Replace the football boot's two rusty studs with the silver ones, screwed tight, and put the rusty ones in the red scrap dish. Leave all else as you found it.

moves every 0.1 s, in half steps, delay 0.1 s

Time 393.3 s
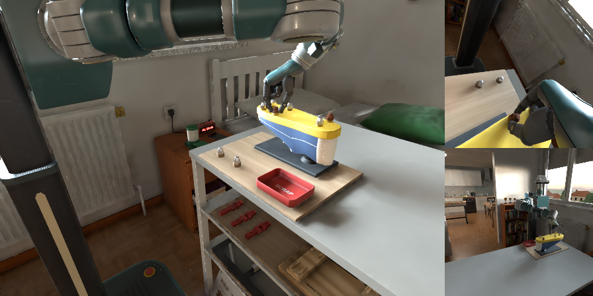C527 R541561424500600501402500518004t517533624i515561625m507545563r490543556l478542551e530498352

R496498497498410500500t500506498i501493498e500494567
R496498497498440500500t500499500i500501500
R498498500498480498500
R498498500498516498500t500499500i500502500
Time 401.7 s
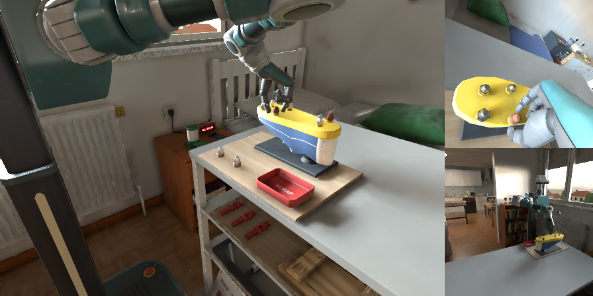C527 R541561423500600501600500501015t515526624i515568625m507543574r490540566l479539560e527490341

R496500499498604502500t500502500i500498500
R496498499498580502500t500507500i500492500
R496500499498552502500t500504500i500495500
R496500499498526500500t501505499i501494499m500500499r500500499l500500499
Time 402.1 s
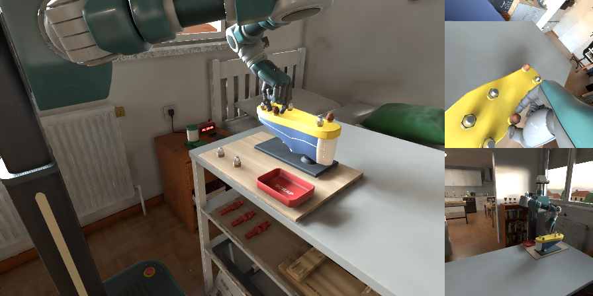C527 R541561423500600501579500439009t515530624i515564625m507543574r490540566l479539560e530490359

Rt500500501i500498500m499500500r500500501l500499500
R496498501t500498500i500496500
Rt500502499i500497499r500500501
R498498502500492500500t501509497i502491497m500500497r500500497l500501498
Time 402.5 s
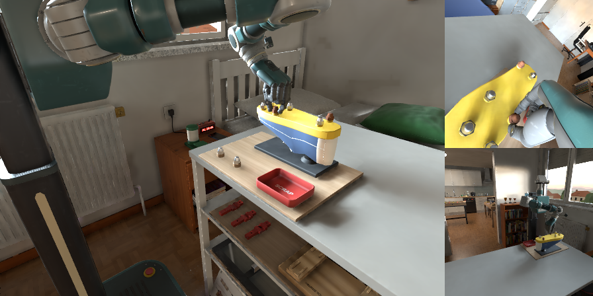C527 R540561423501600500575500433007t515530624i515561626m506543574r490540566l479538560e530491362

R498500502500454500500t501515495i502486494l501500497e498490467
R498498502500412500500t501514496i502486495r500500497l501501497
R496498499500392500500t501514496i502485495m500500497r500500497l501501497e488492407
R496498499502388500500m500500497r500500497
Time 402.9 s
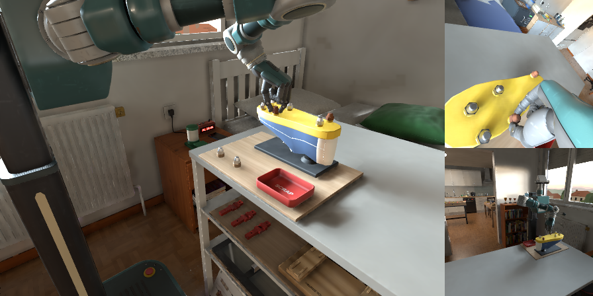C527 R541561423500600500596500472004t515533623i516560625m506544571r490540563l479539557e530489355

R496498501502388500500t501514496m500500497r500500497l500500498
R496498501502390500500m500500497r500500497l500500498e467516397
R496498501502400498500
R496498501502410500500i503484494m500500497r500501497l500501498e471502434
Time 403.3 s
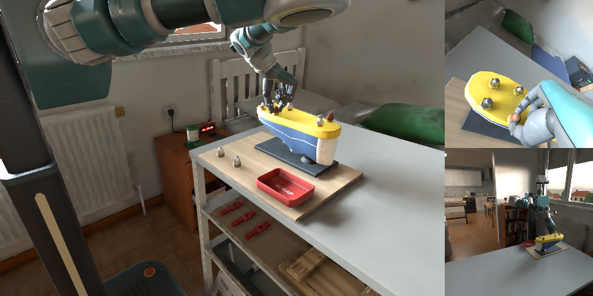C527 R541561423500600499586500551004t516533623i515561625m506544568r490540559l479540554e525491332

R496498501502418500500
R496498501502426500500m500500497l500501498
R498498502502432500500r499501499
R498498502502436500500
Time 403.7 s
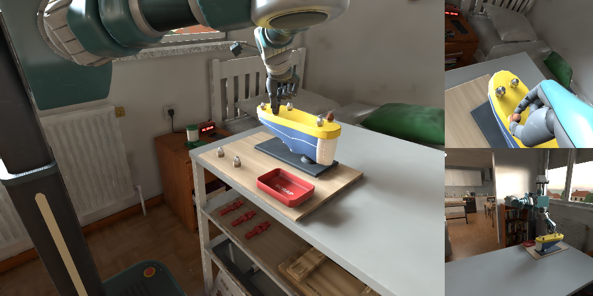C527 R541561423501600499542501591004t515533624i516561625m506544564r490541557l478541552e520491323

R498498502500436500500m500501499r499501499l500501499
R498498502500434500500
R498498502500432500500
R498498502502424500500
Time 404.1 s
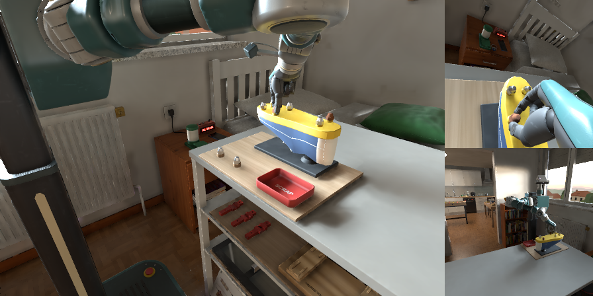C527 R541561424500600499494501600005t515533624i516560625m506545563r490542556l478542551e521493324

R498498502502412500500
R496498501500402500500
R496498501500394498500e530512582
R496498501500390498500
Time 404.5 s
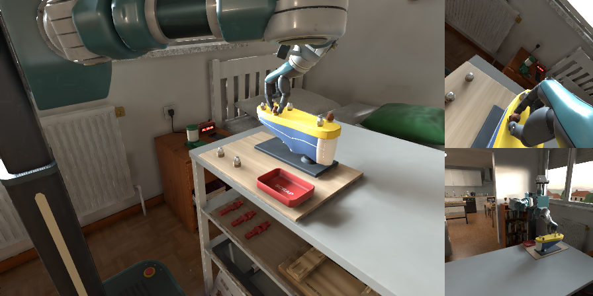C527 R541561424500600500433500574005t516533624i516560625m506545563r490542556l478542551e526497334

R496498501500388500500e523504601
R496498501498388500500
R496498499498388498500e509492597
R496498499498400498500t500508498i501492498
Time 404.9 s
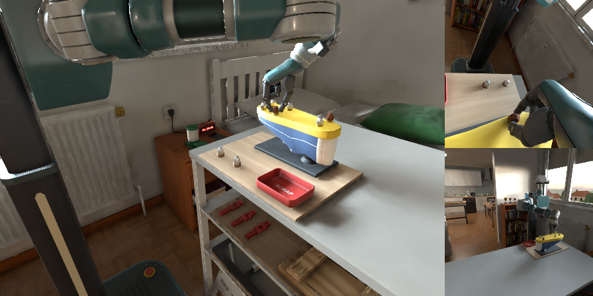C527 R540561424500600501400500500005t516533624i516560625m506545563r490542556l478542551e531498354

R498498500496430497500t500501500i500499500
R498498500496466499500t499499500i500501500
R498498500498504498500t499498500i500501500
R498498500498542498500t499498500i500502500
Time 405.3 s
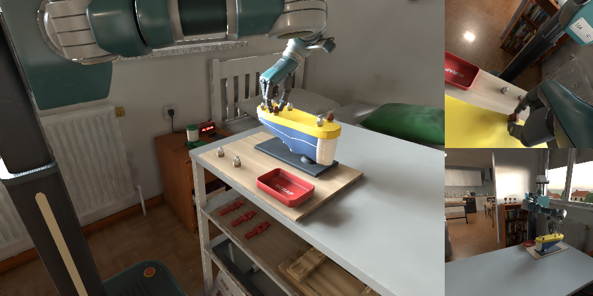C527 R540561424499600500408500460007t517531624i516562625m506545563r490542556l478542551e531497365

R498498498498578500500t499498500i500502500e499500449
R500500498500600500500t500497500i500503500
R500498498500608500500t499497500i499504500m500498503r500500503l500498504
R498498500500610500500t499497500m500498504r500499504l500499503e482496404
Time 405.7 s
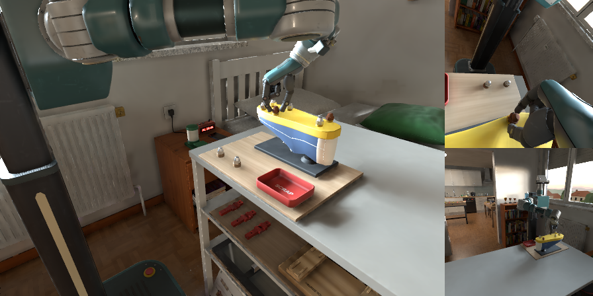C527 R541561424500600500402500519011t516528624i516565625m506545563r490542556l478542551e531498355

R498498500500610500500m500498505l501498506
R498498500500608498500i500501500m500500507r500499505l501500503
R498498500500602498500r500499505l500500503e470492418
R496498499502596500500t500499500m500501504r500499505l500500502e471482434
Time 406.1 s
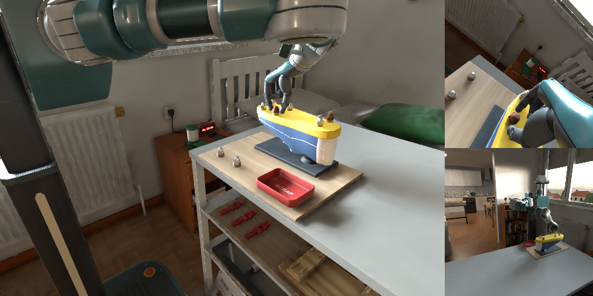C527 R541561424500600499446501584014t515526624i515568626m506542570r490541562l478540556e526497334

R496498499502584500500m500500502r500500502
R496498499502572498500m500501502r500500502e481482468
R496498501500568498500l501500501
R494498501500566500500e491496484
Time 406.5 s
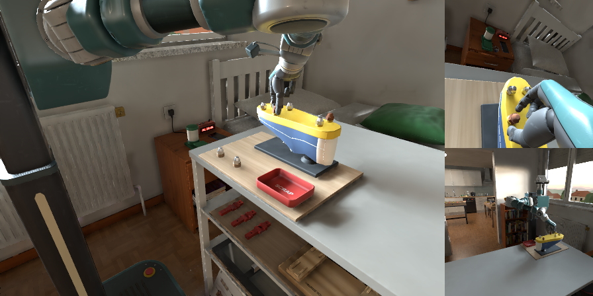C527 R541561423500600499504501600015t515526624i515568626m506543573r490540566l478540558e521493324

R494500499500564500500
R496500499500566500500l500499501
R498500502500572500500
R498500502500578500500
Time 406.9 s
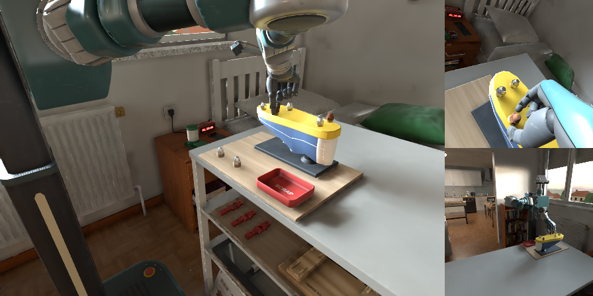C527 R541561423500600500551500586015t515526624i515568626m506544574r490540566l479539559e520492322

R498498502500584500500
R498498500498596500500e528488570
R498500500498604500500
R496500501498608500500e530486607
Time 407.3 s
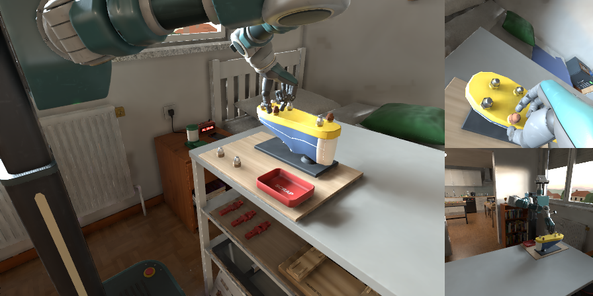C527 R541560423500600500594500535015t515526624i515568626m506544574r490540566l478539560e524491331

R496500501498610500500
R496498499496610499500e518498605
R496500499496602501500t500503500i500496500
R496500501498576502500t500508500i500491500
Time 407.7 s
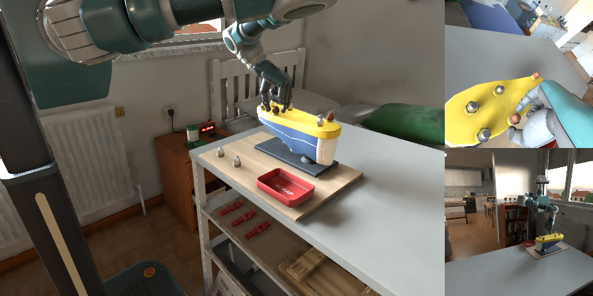C527 R541560423501600501590500457015t515526624i515568626m506544574r490540566l478539560e530489353

R496500499498548502500t500502500i500498500e502504537
R496498497498524500500t500508499i501492498m500500499r500500498l501500499
Rt500502500i500499500m500499500r500500499l501500500
Rt500503500i500501500
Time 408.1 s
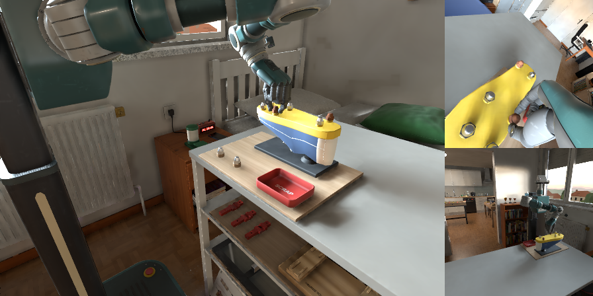C527 R540560423501600500572499431006t515531624i516561625m506544574r490540566l479539559e530490362

Rt500503499i500496499
R496500501500490500500t501509497i502489496m500500497r500501498l500500498
R498500500500450500500t501515494i502484494r500500497
R498500500500412500500t501514495m500500497l501500497e494488430
R496498499502396500500t501515495i502485495m500500497r500500497l501501497
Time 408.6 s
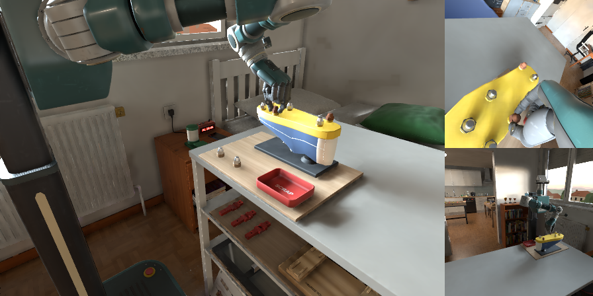C527 R541561423500600500582499443004t515533624i516560625m506543572r490540564l479539558e530490359

R496498501500392500500m500500497r500500497
R498498502500390500500m500500497l500500498e476510394
R496498501502392500500i503485495m500500497r500501497l500500498
R496498501502398500500
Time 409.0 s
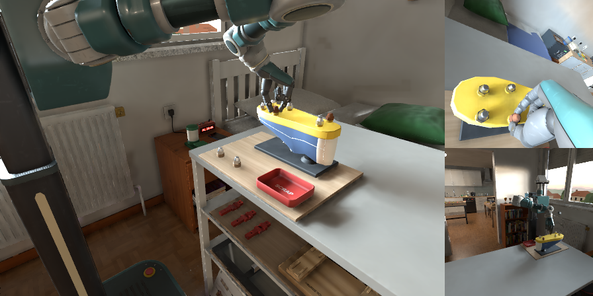C527 R541561423500600499598500519004t516533623i516560625m507543569r490540561l479540555e527490339

R496498501502404500500m500500497r500501497l500501498e470512430
R496498501502414500500
R496498501504426501500t501513496i502484494m500500497r500501498l500501498
R498498502502432500500
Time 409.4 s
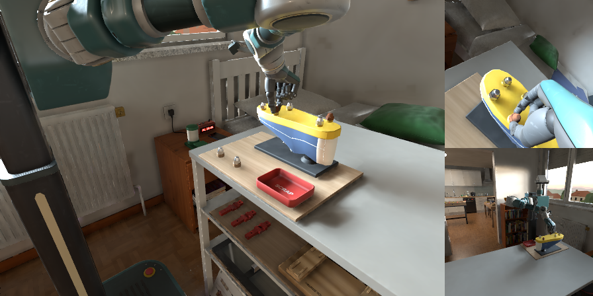C527 R541561423500600498561501579004t515534623i516561625m507544565r490541558l478540552e521492324

R498498502502434500500
R498498502502434500500t502514496m500501499r500501499l500501499
R498496502502432500500e508530510
R498496502500428498500e513548517
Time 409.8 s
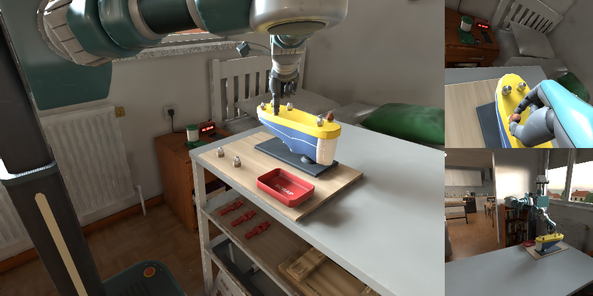C527 R541561423500600499515501599004t515533624i516560625m507544563r490542556l478541551e520493322

R498498502500420498500e519550530
R498498502500410500500
R498498502500402500500
R498498502500396500500e532508585
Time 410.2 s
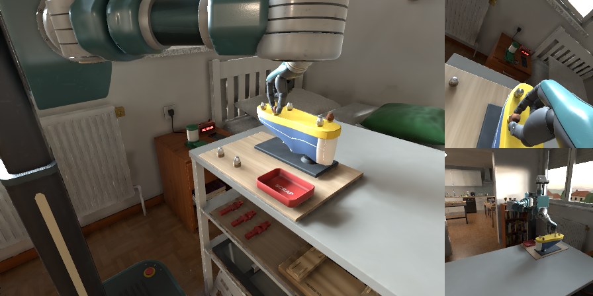C527 R541561424500600499457501590004t516533624i516560625m507545563r490542556l478542550e524502329

R496498501500392500500
R496498501500398500500
R496496501498436500500
R498494500498476498500
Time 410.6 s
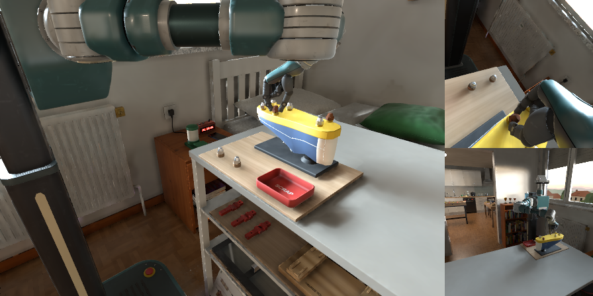C527 R540560424500600501406499534005t516533624i516560625m507545563r490542556l478542550e530505347

R498494500
hold
hold
R498482500e502488500
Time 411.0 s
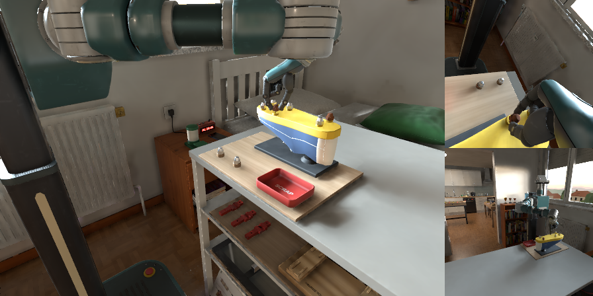C527 R540560424500600500403500524005t515533624i516560625m507545563r490542556l478542550e530504350

R497464493498502500500e499480496
R493456472500512500500e492480462
R489460447500522500500
R485470422500526500500
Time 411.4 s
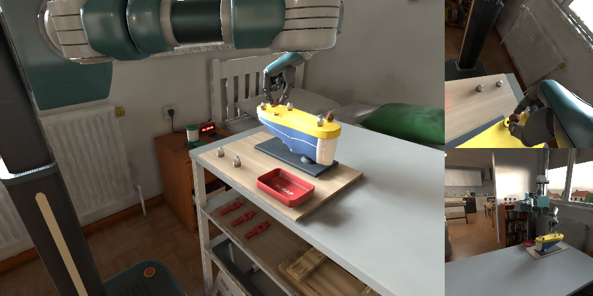C527 R540554422500600500404500528005t515533624i516560625m507545563r490542556l478542550e530501346

R482484405500528500500
R481494399500530500500
R481500399500530500500
R483504402500528500500
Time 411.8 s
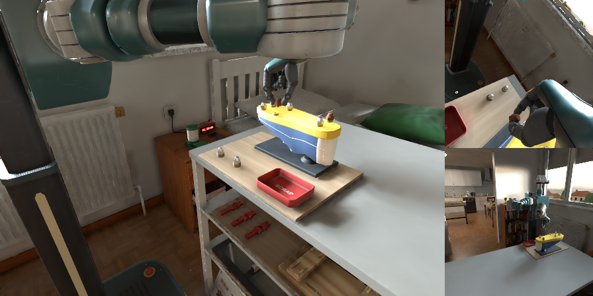C527 R537550402501600500412501547005t515533624i516560625m507545563r490542556l478542550e521501323

R482510404500528502500
R484534416500528502500
R487562433498528500500
R493584460498528500500t502515495i502486495r499501500
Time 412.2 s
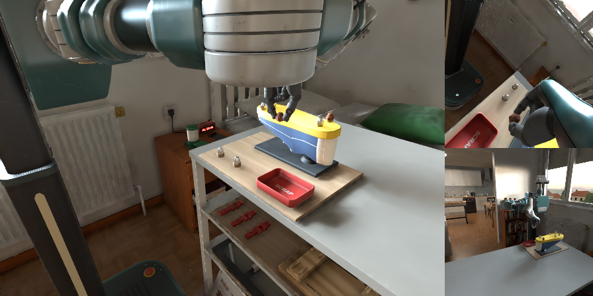C527 R534553381500600500424500565005t515533624i516560625m507545563r490542556l478542550e507503303

R495594483500530500500
R497590495500530500500
R496574499500526500500
R498542500500516498500
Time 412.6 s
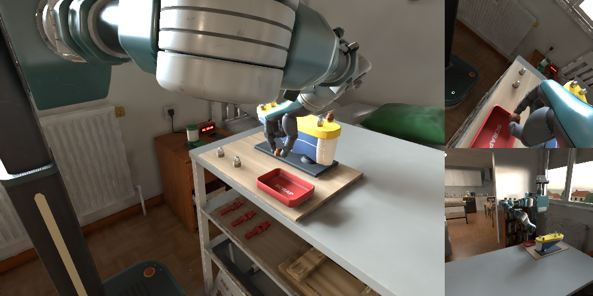C527 R533573376500600500441500580004t515533624i516560625m507545563r490543556l478542550e501504298

R498512500500506498500
hold
hold
hold
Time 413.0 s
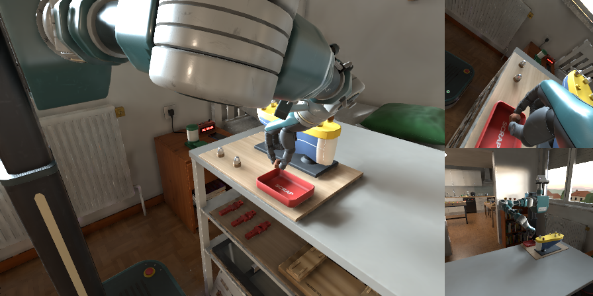C527 R533578376500600500446500584004t515533624i516560625m507545563r490543556l478542550e501504298

hold
R495528491
R495556485
R496558487
R499546496
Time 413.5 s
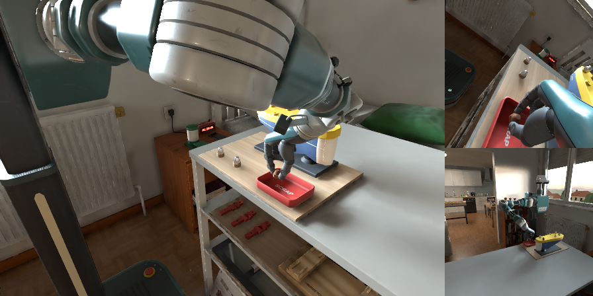C527 R533586373500600500446500584004t515533624i516560625m507545563r490543556l478542550e501505298

R498534502
R498524502t502512496i501489496
R496512499500498498500t501504499i501496499
R496504499t500499500i500501500
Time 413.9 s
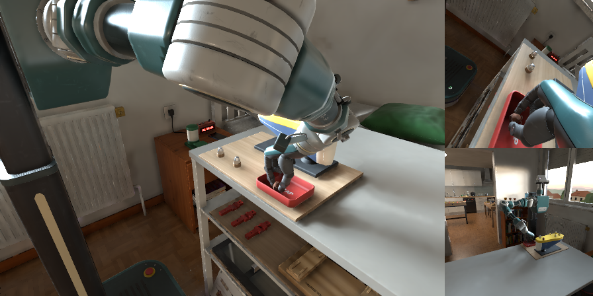C527 R533593373500600500446500584005t516533624i516560625m507545563r490543556l478542550e504506300

R498500500500498500500t500499500
Rt500498500i500502500
R498498502t500498500i500502500
Rt500496500i500504500
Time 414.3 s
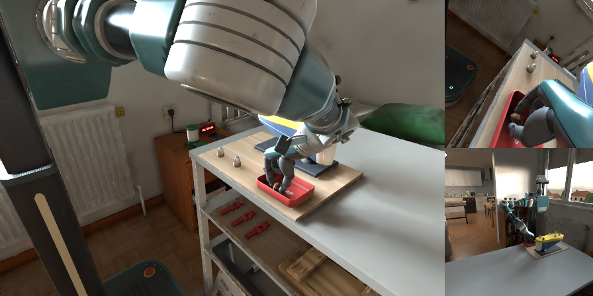C527 R533594373500600500445500584008t515530624i516562625m507545563r490543556l478542550e504506300

Rm500499502r500499502l500499501
Rt500497500i500503500m500499506r500498503l500499503
R498484500t500496500i499505500m500498507r500498507l501498506
R498458500m500499507r500500505l501499504
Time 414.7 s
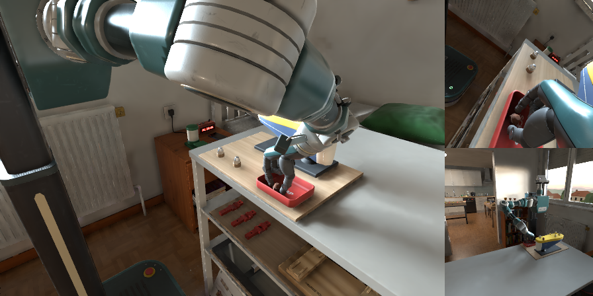C527 R533593373500600500445500584013t515527624i516566625m507543567r490542558l478541552e504506300

R487442514500498500500m499500506r500499503
R471440540500496500500r500500502l500500502
R455458561500496500500r500500502
R446484578500496500500m500501501r500500502
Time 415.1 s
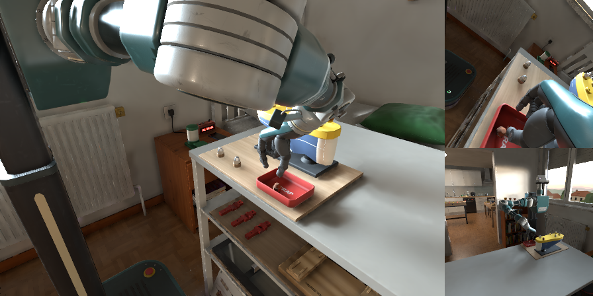C527 R529582379501600500444500583018t515524624i515571625m506543573r490541563l478540557e502505299

R441500585500496500500r500500502l501500502
R438504587500494500500e543504542
R436504586500494500500r500499501e546500549
R438504587502496500500l500499501
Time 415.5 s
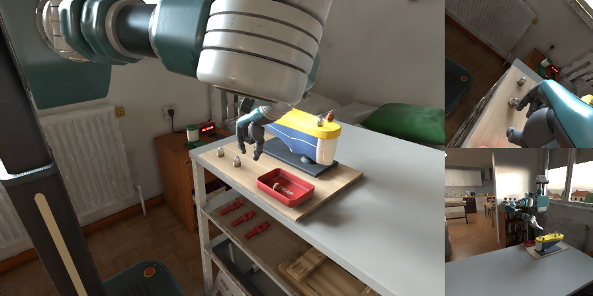C527 R517582397501600499441501580018t515524624i515571625m506543574r490541565l479540559e509506306

R437504584502496500500
R437504584500496500500
R444504578500494500500
R452502567502494500500e534502563
